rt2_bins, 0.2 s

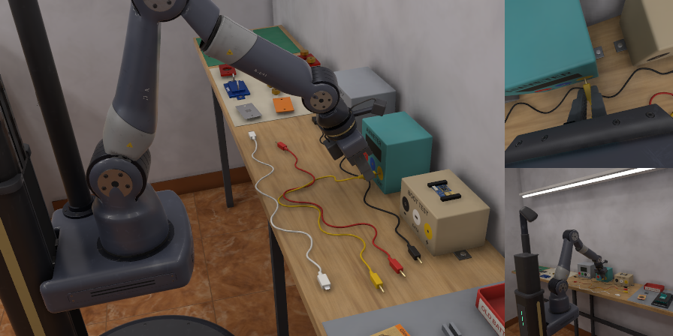R 553 -58 49, 44 1 -90, 1 -100 -1, 11. Base. Camera 167 -1000 674, 13 85 -51, 98 -20 -8

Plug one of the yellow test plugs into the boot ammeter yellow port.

0 131 128 128 128 128 128 255 128 128 128
